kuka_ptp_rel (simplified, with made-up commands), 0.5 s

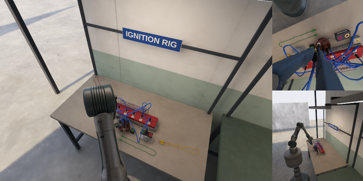R joints -20 34 121 -49 23 123, 523 105 216, 26 -21 -94, 83 54 11, 12. Torso joints 330. Base. Camera -61 -62 1179, 70 5 -71, 8 -100 2

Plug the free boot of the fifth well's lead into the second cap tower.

PTP_REL {A1 -2.94, A2 11.83, A3 -6.00, A4 -25.13, A5 0.26, A6 20.15}
GRIP(0.3)
